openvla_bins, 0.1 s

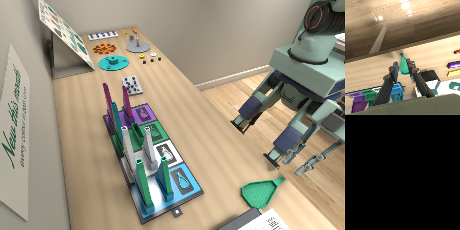R 342 133 553, -41 78 47, 47 62 -63, 28. Base. Camera 543, 3 -73 -68

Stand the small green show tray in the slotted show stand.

128 128 128 128 128 128 51 128 128 128
